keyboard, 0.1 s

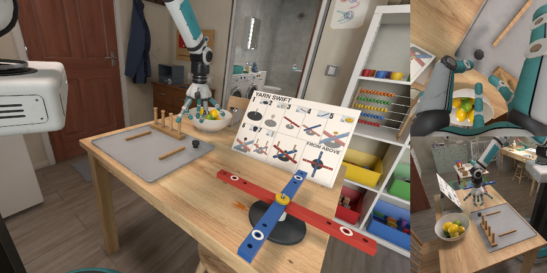R -12 275 824, 0 100 0, -56 0 83, 43, tips 0 -30 146, 113 -37 129, 17 24 146, -17 24 147, -112 -37 129. Base. Camera 1175, 3 40 92, 100 -8 0

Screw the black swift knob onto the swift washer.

> f6 s1
